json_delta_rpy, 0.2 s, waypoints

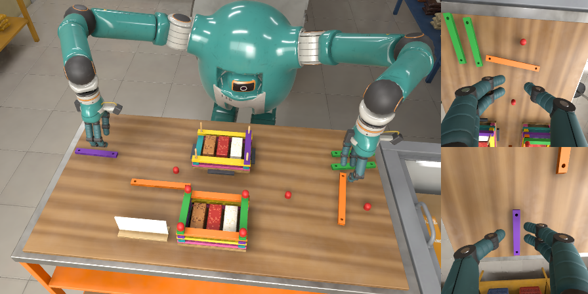R 526 -339 89, 2 1 -100, 99 14 2, 31, tips 0 -24 146, 12 23 147, -12 24 147. L 535 359 150, 0 0 -100, 99 14 0, 31, tips 0 25 146, 12 -23 147, -12 -24 147. Base. Camera 1143 159 839, -65 -15 -74, -23 97 0

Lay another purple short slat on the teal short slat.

{"right": {"position": {"x": 7.5, "y": -32.2, "z": -26.0}, "rotation": {"roll": -0.3, "pitch": -0.2, "yaw": -1.5}, "thumb": {"thumb_x": 0.0, "thumb_y": -0.1, "thumb_z": 0.0}, "index": {"index_x": 0.0, "index_y": 0.5, "index_z": -0.1}, "middle": {"middle_x": 0.0, "middle_y": -0.7, "middle_z": 0.0}}, "left": {"position": {"x": 0.2, "y": 0.3, "z": 0.4}, "thumb": {"thumb_x": 0.0, "thumb_y": 0.1, "thumb_z": 0.0}, "index": {"index_x": 0.0, "index_y": -0.1, "index_z": -0.1}, "middle": {"middle_x": 0.0, "middle_y": -0.1, "middle_z": -0.1}}}
